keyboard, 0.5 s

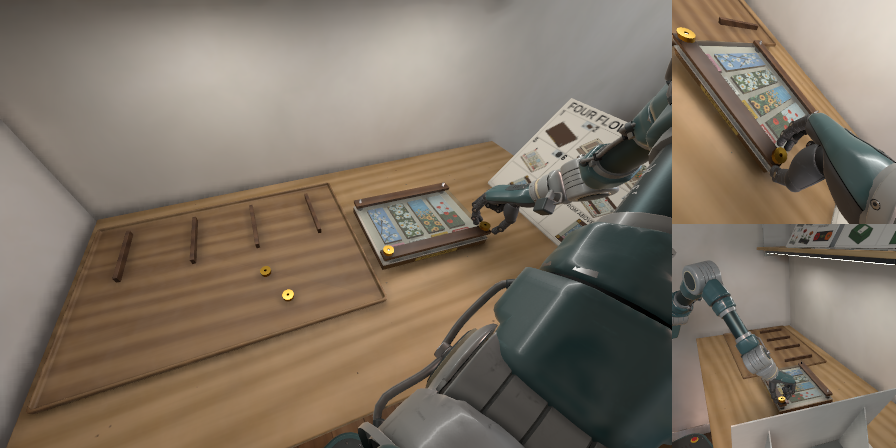R 384 490 468, 0 100 -1, -62 0 79, 31, tips 16 24 124, 24 69 125, 7 70 125, -10 40 66, -22 39 59. Base. Head -38 46. Camera 559, 0 72 69, 100 0 0

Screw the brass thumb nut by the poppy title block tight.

> f1 s1 q63
